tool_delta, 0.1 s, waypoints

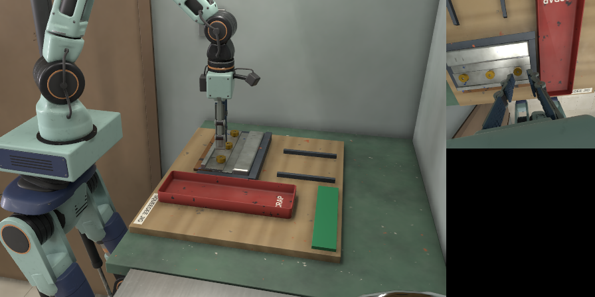R -5 519 1116, 0 100 1, -10 1 -100, 33. Base. Camera 644, 0 44 90, 100 0 0

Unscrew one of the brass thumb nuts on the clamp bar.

R501492512500500525500 B499500500
